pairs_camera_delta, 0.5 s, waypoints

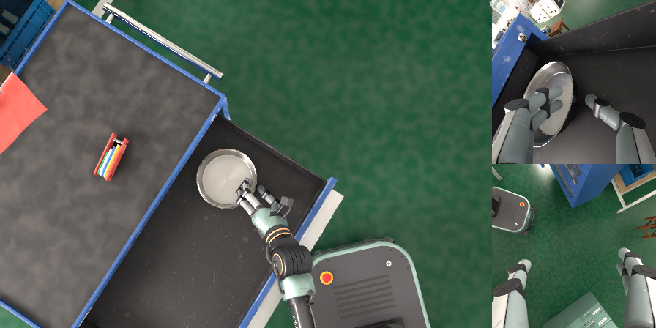R 541 -262 991, -35 7 93, -50 -86 -13, 126, tips 0 -75 146, 12 74 147, -12 74 147. L 19 61 1235, -34 -65 68, 78 21 59, 33, tips 0 26 145, 12 -25 146, -12 -25 147. Camera 2117, -1 -12 -99

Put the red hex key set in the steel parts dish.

R: position x=-1 y=+0 z=+0 | L: position x=+2 y=-6 z=-53 rotation rx=-0.1 ry=-0.4 rz=-0.3 grip=+1 thumb thumb_x=+0 thumb_y=+1 thumb_z=+0 index index_x=+0 index_y=+0 index_z=+0 middle middle_x=+0 middle_y=+0 middle_z=+0
